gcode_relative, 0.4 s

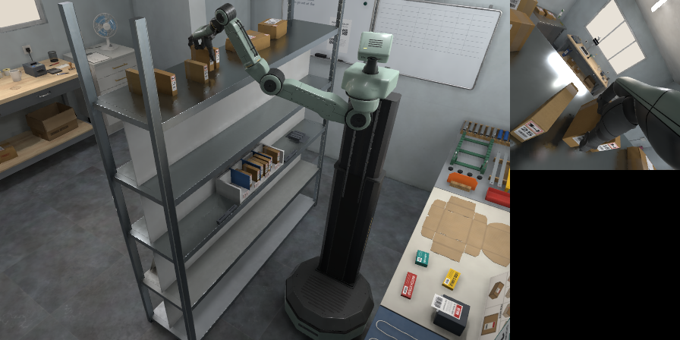R 255 -730 866, -25 -18 -95, 10 -98 16, 69, tips 18 7 152, 27 50 77, 5 140 148, -13 45 71. Base. Camera 1554 440 1440, -67 -45 -58, -56 83 1

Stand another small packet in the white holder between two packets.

G91 G1 X-44.1 Y4.2 Z70.2 A-4.9 B2.6 C-1.0 S54.3
